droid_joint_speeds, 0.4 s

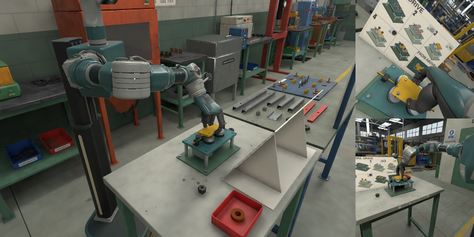R joints 100 36 -107 112 59 -89 110, 544 -99 131, -1 0 -100, 85 -53 -1, 44, tips 15 18 124, 23 77 125, 6 77 125, -10 43 56, -22 42 51. Torso joints 716. Base. Camera 585 -860 566, -20 86 -46, 98 21 -3

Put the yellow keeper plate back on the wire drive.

[0.00, 0.00, 0.01, 0.00, 0.01, -0.01, -0.01, 0.78, -0.001, 0.011, -0.004, 0.002, -0.013, -0.001, 0.000, -0.013, -0.002, 0.000, 0.000, 0.000, 0.000, 0.000, 0.000, 0.000, 0.000, 0.000, 0.000]
